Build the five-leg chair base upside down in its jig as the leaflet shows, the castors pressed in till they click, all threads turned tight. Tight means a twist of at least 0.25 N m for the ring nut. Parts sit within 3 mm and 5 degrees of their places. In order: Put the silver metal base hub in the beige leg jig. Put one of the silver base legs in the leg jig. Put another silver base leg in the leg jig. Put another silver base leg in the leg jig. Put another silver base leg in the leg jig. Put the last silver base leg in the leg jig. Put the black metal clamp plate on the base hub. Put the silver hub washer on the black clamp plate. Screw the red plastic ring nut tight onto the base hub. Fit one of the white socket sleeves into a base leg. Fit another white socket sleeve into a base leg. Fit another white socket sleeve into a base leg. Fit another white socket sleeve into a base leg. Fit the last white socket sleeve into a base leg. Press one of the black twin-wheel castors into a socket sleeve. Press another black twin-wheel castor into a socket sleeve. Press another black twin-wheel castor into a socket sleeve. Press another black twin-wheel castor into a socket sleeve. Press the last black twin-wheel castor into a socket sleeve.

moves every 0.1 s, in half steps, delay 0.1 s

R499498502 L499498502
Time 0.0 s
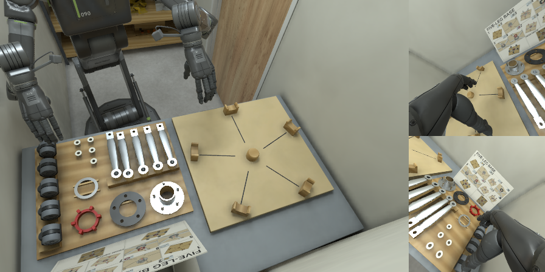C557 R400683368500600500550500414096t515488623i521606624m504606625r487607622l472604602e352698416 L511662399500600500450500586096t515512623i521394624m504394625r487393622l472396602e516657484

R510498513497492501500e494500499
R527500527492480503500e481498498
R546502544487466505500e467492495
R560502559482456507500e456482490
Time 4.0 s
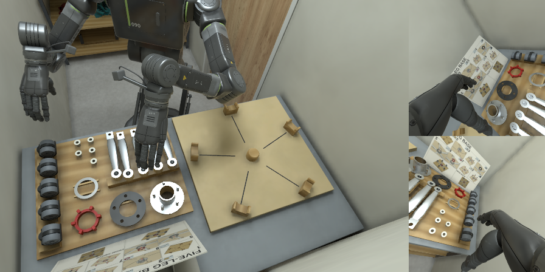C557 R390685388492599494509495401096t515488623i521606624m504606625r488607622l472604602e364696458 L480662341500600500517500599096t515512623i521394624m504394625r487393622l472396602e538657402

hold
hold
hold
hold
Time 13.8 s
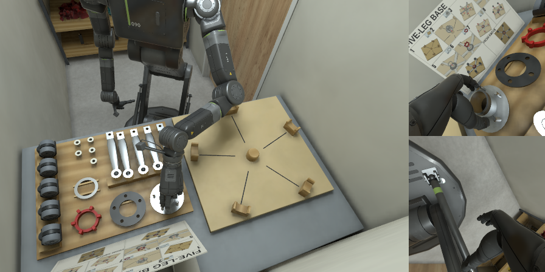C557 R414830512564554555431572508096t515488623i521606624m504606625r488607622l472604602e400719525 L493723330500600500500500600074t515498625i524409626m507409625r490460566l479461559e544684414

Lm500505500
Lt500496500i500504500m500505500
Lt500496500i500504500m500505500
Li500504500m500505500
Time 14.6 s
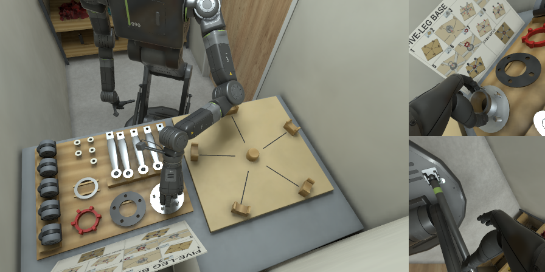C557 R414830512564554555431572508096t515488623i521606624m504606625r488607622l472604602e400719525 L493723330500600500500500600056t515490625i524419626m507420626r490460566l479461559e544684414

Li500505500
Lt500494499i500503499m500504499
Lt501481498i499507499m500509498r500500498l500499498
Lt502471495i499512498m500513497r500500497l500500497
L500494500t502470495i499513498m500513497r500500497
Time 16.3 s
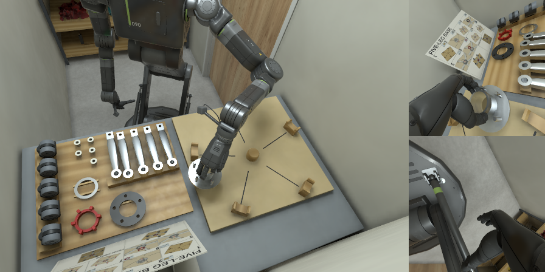C557 R414830512564554555431572508096t515488623i521606624m504606625r488607622l472604602e400718525 L529704349500600500550500586051t516488624i524422625m506421625r490458556l479459551e582670435

L607492555502546501500
L607496555502546501500
L607500555500546500500
L607504555500546500500
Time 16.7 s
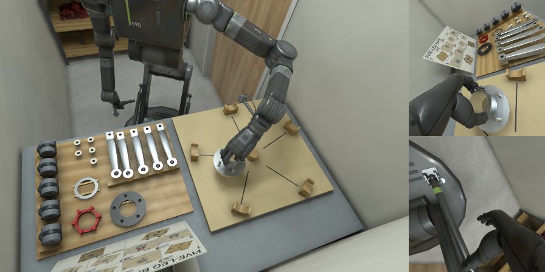C557 R414830512564554555431572508096t515488623i521606624m504606625r488607622l472604602e400718525 L555703364500600500579500561051t516488624i524422625m506421625r490457556l478458551e594657452

L597508549502542501500
L582510542503534499500
L561508531501526498500
L541506522500518500500
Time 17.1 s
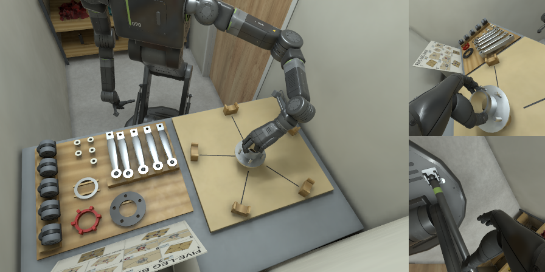C557 R414830512564554555431572508096t515488623i521606624m504606625r488607622l472604602e400718524 L573705373500600500592501539051t516488624i524422625m506421625r490457556l478458551e596654455

L519502511502510501500
hold
L498498499
hold
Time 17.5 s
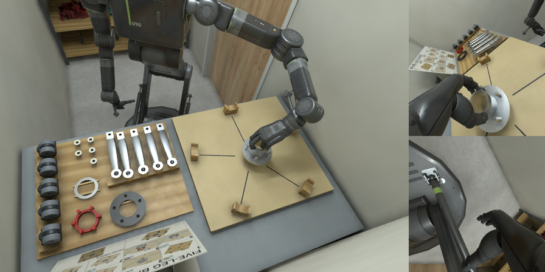C557 R414830512564554555431572508096t515488623i521606624m504606625r488607622l472604602e400719524 L578706376499600500595501530051t516488624i524422625m506421625r490457556l478458551e596654456

hold
hold
hold
hold
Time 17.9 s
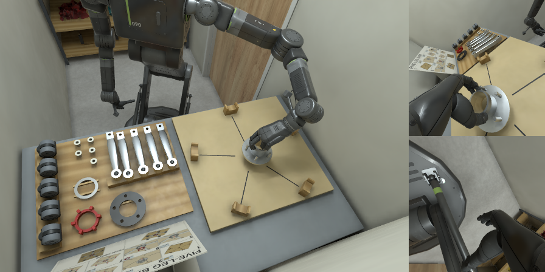C557 R414830512564554555431572508096t515488623i521606624m504606625r488607622l472604602e400718524 L579706376499600500595501531051t516488624i524422625m506421625r490457556l478458551e597653456

hold
L483500499500498489500
L471508501502498481500
L473516501502498481500
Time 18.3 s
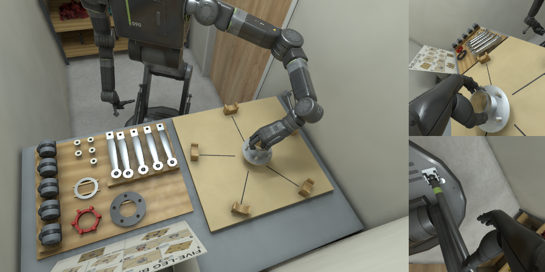C557 R414830512564554555431572508096t515488623i521606624m504606625r488607622l472604602e400718524 L577707376504600500595496531051t516488624i524422625m506421625r490457556l478458551e597653456

L483520499501498487500
L491520500
L496514500
L500504500
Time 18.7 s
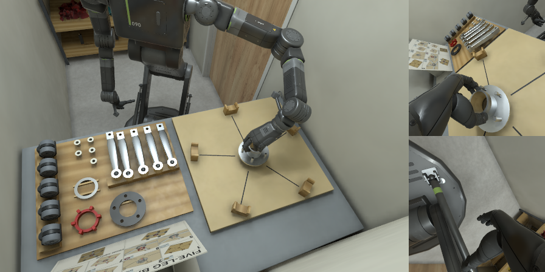C557 R414830512564554555431572508096t515488623i521606624m504606625r488607622l472604602e400718524 L574712377512599502594488532051t516488624i524422625m506421625r490457556l478458551e597653456

L504498500
L506496501
L506496501
L506498502498500504500
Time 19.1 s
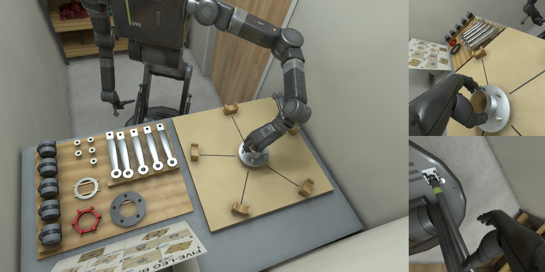C557 R414830512564554555431572508096t515488623i521606624m504606625r488607622l472604602e400718524 L576712377511599501594489532051t516488624i524422625m506421625r490457556l478458551e597653457

L507498503498500510500
L508500501497500512500
L506500501495500511500
L503502499497500507500
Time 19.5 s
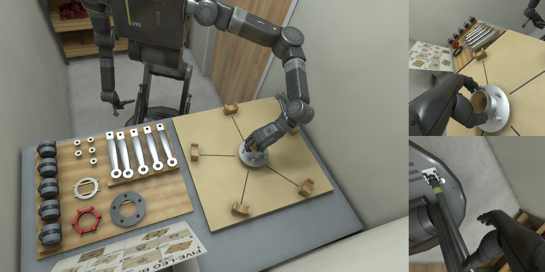C557 R414830512564554555431572508096t515488623i521606624m504606625r488607622l472604602e400718525 L577713378504600499595497532051t516488624i524422625m506421625r490457556l478458551e597652458

L496502498
hold
hold
hold
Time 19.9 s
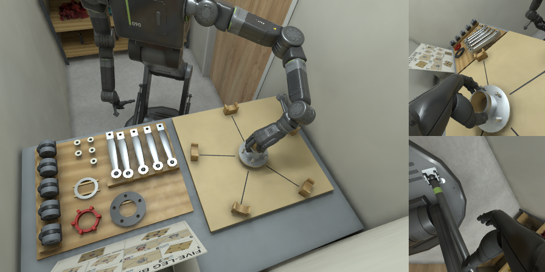C557 R414830512564554555431572508096t515488623i521606624m504606625r488607622l472604602e400718524 L577714378501600498595499532051t516488624i524422625m506421625r490457556l478458551e597652458

hold
hold
hold
L497496497
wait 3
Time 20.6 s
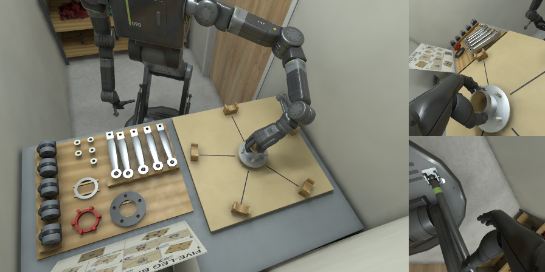C557 R414830512564554555431572508096t515488623i521606624m504606625r488607622l472604602e400719524 L577714377502600498595499532051t516488624i524422625m506421625r490457556l478458551e597653458

L496502498
L496510498
L498516499
L498518499
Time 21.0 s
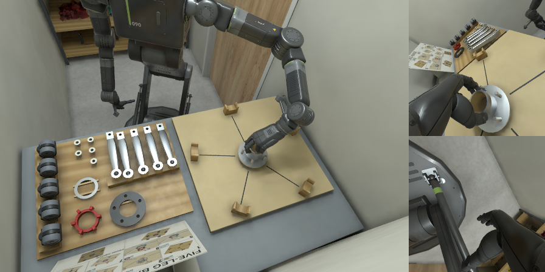C557 R414830512564554555431572508096t515488623i521606624m504606625r488607622l472604602e400718524 L577716377502600498595499532051t516488624i524422625m506421625r490457556l478458551e597654457

L498516499
L496510498
L498504499
hold
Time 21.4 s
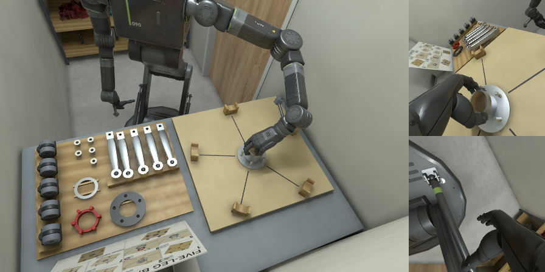C557 R414830512564554555431572508096t515488623i521606624m504606625r488607622l472604602e400718524 L577719377502600498595499532051t516488624i524422625m506421625r490457556l478458551e597655457

hold
hold
L498498499t501484498i499508499m500508498
L498494499t501500500i500501500m500501500
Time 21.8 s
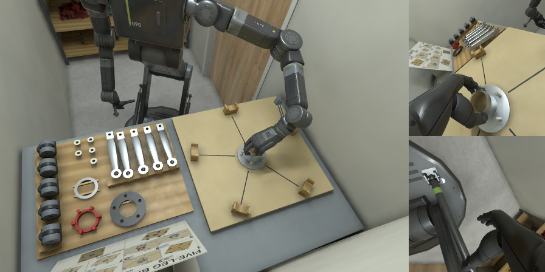C557 R414830512564554555431572508096t515488623i521606624m504606625r488607622l472604602e400718524 L577719377502600498595499532052t516488624i524422625m506421625r490457556l478458551e597655457

L496478498t500501500i500499500m500499500
L489458500t500501500i500498500m500498500
L467446501t499501500i500497500m500498500
L439448500497500501500t499504500i500493500m500494500r500502504l500501503
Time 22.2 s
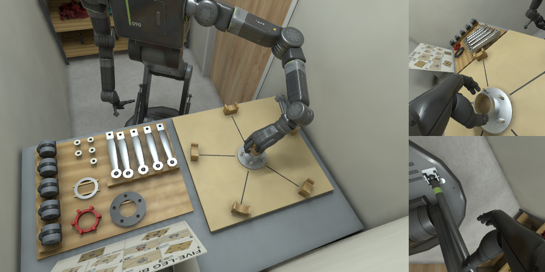C557 R414830512564554555431572508096t515488623i521606624m504606625r488607622l472604602e400718524 L575714378502600498595499532055t516490625i525420625m506420625r490457556l478458551e597653458

L409460499495500502500t499508500i499489500m500489500
L389476500494500504500r500502507l501502506
L377486501494500504500l500501503
L376492500492500503500t500501500r500500504e493524486
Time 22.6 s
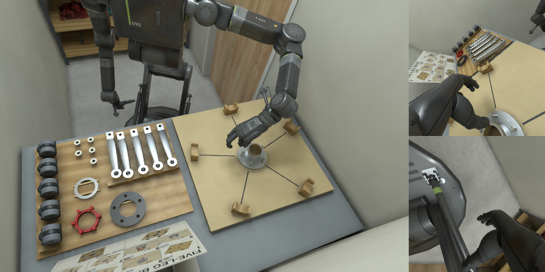C557 R414830512564554555431572508096t515488623i521606624m504606625r488607622l472604602e400718524 L555706378500600494595502532073t515498625i524410625m506409625r490459562l479460556e598650459

L376496500492500503500r500500502l500500502e488534477
L377498501494500504500r500500502
L377502501494500504500
L376504500491500505500l501500502
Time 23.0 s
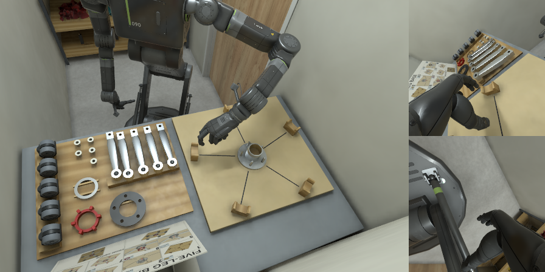C557 R414830512564554555431572508096t515488623i521606624m504606625r488607622l472604602e400719524 L529706378498599489595505532074t515498625i524409625m506409625r490459565l478461558e595658454

L376506500491500505500
L377508501492500503500
L379512502492498503500
L377516501494498504500
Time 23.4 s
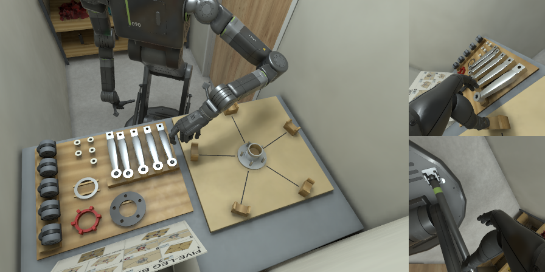C557 R414830512564554555431572508096t515488623i521606624m504606625r488607622l472604602e400719525 L503708378496599483594509532074t515498625i524409625m506409625r490459566l479461559e586671444

L386516501494500504500
L397516501493500501500
L419516502495500502500
L443514501497500503500
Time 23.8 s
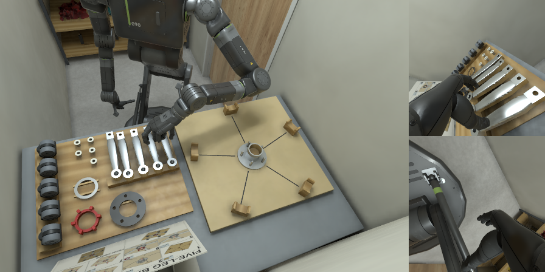C557 R414830512564554555431572508096t515488623i521606624m504606625r488607622l472604602e400719525 L480711378494598479594512532074t515498625i524409625m506409625r490459566l479461559e572684433

L470514498
L490514498
L501512498
L503508499
